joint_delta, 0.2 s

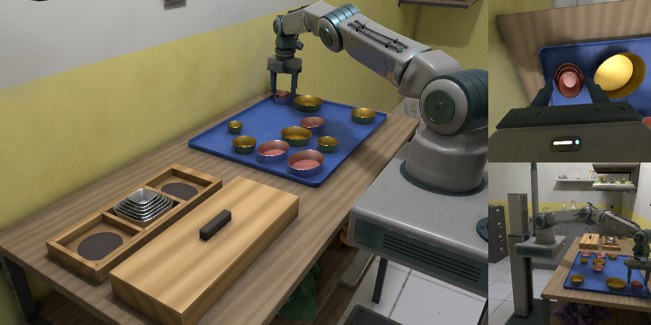R joints 27 74 -23 34 23 75 49, 667 -389 45, 0 0 -100, -100 -2 0, 67. Torso joints 524. Base. Camera -45 866 540, 50 -72 -48, -82 -57 0

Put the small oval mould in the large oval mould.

R500503501503500495499500 B500500500
